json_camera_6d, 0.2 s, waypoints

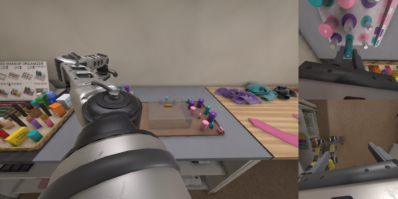R 361 274 -297, 0 81 58, 32 55 -77, 110. L -337 -84 728, -26 75 61, -24 56 -79, 24. Base. Head 71 36. Camera 1274, 0 -81 -58
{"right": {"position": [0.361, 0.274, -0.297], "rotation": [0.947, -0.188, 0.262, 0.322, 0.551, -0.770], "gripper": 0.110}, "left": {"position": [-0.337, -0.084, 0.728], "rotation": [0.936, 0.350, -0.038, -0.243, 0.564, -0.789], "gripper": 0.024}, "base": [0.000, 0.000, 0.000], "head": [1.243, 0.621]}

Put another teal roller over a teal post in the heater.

{"right": {"position": [0.361, 0.274, -0.297], "rotation": [0.947, -0.188, 0.262, 0.322, 0.551, -0.770], "gripper": 0.110}, "left": {"position": [-0.338, -0.069, 0.739], "rotation": [0.936, 0.349, -0.038, -0.242, 0.564, -0.789], "gripper": 0.000}, "base": [0.000, 0.000, 0.000], "head": [1.243, 0.621]}
